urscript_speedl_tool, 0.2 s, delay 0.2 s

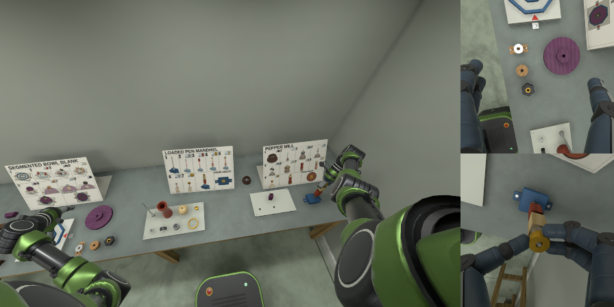R 525 846 473, 6 100 3, 84 -7 54, 13, tips 0 -16 128, 12 14 129, -12 15 130. L -731 768 233, -36 93 10, 8 -8 99, 126, tips 0 75 145, 12 -74 147, -12 -74 147. Base. Camera 1037, 0 77 64, 100 0 0

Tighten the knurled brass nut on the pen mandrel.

speedl(in_tool([-0.004, -0.003, -0.001, 0.01, -0.15, 2.10]), a=5) # right
rq_move(254) # right
set_thumb([0.000, 0.000, 0.000]) # right
set_index([0.000, 0.000, 0.000]) # right
set_middle([0.000, 0.000, 0.000]) # right
speedl(in_tool([0.000, 0.000, 0.000, 0.00, 0.00, 0.00]), a=5) # left
rq_move(0) # left
set_thumb([0.000, 0.000, 0.000]) # left
set_index([0.000, 0.000, 0.000]) # left
set_middle([0.000, 0.000, 0.000]) # left
set_base([0.000, 0.000, 0.00])
